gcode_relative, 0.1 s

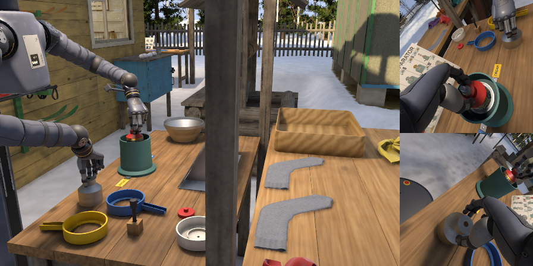R 307 -142 86, 0 0 -100, 6 100 0, 52, tips 15 13 125, 24 81 125, 6 80 125, -10 40 66, -22 39 60. L 435 143 185, -4 -3 -100, -46 89 -1, 29, tips 15 -24 124, 24 -68 125, 6 -68 125, -10 -43 56, -22 -42 51. Base. Camera 669 -1314 614, 3 96 -29, 100 -3 -1

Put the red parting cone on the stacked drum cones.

T1 G91 G1 X0.0 Y0.0 Z0.0 A0.0 B0.0 C0.0 S44.6
T1 M100 (thumb) 0.1 1.8 0.0
T1 M100 (index) 0.0 -2.6 0.0
T1 M100 (middle) 0.0 -2.6 0.1
T2 G91 G1 X0.0 Y0.0 Z0.0 A0.0 B0.0 C0.0 S33.0
T2 M100 (thumb) 0.0 1.5 0.0
T2 M100 (index) 0.1 -1.3 0.0
T2 M100 (middle) 0.0 -1.2 0.0
